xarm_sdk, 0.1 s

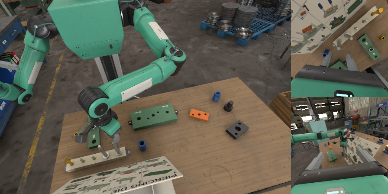R 500 -274 418, 37 91 -16, 93 -38 2, 110. L 658 21 178, -1 0 -100, -77 -64 1, 46. Base. Camera 963 132 697, -67 9 -74, 21 97 -8
right.set_servo_cartesian([499.6, -273.7, 418.1, 173.5, -80.6, 74.3])
right.set_gripper_position(850)
left.set_servo_cartesian([658.2, 21.1, 177.5, 179.5, 0.2, -50.3])
left.set_gripper_position(354)
base.move(0.0, 0.0, 0.0)

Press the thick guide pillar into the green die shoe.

right.set_servo_cartesian([499.9, -273.8, 418.0, 173.2, -80.6, 74.6])
left.set_servo_cartesian([664.4, 18.2, 149.5, 180.3, 0.3, -50.3])
base.move(0.2, 0.1, 0.0)
